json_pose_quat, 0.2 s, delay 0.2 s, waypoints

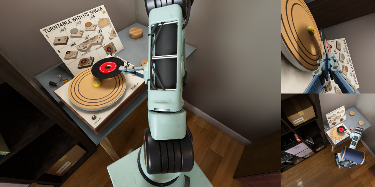R 466 -69 974, 73 67 -9, 9 4 100, 1. Base. Head -29 53. Camera -15 99 1441, 52 -29 -80, -49 -87 0
{"arm": {"position": [0.466, -0.069, 0.974], "rotation": [0.262, 0.308, 0.672, 0.620], "gripper": 0.001}, "base": [0.000, 0.000, 0.000], "head": [-0.512, 0.929]}

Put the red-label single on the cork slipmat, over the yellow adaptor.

{"arm": {"position": [0.444, -0.006, 0.952], "rotation": [0.235, 0.267, 0.691, 0.629], "gripper": 0.000}, "base": [0.000, -0.001, 0.000]}
